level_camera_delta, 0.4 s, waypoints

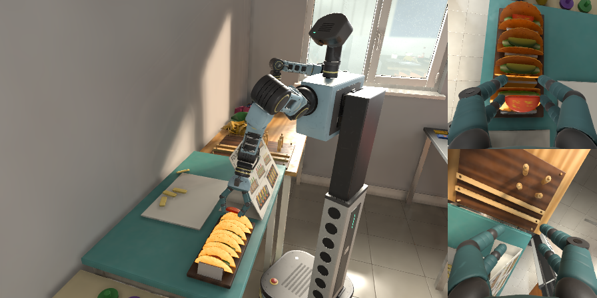R 288 481 1675, 0 100 0, 100 0 8, 53, tips 19 -35 131, 19 35 131, -19 35 131, -19 -35 131. L 41 678 925, -24 88 -42, -95 -12 30, 46, tips 19 32 131, 19 -30 131, -19 -36 131, -19 37 131. Base. Camera 1629, 0 42 91, 100 -1 0

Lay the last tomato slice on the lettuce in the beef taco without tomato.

R500500500500500500501t500500500i500500500m500500500r500500500 L500524500500500500499t500500500i500500500m500504500r500496500 B500500500
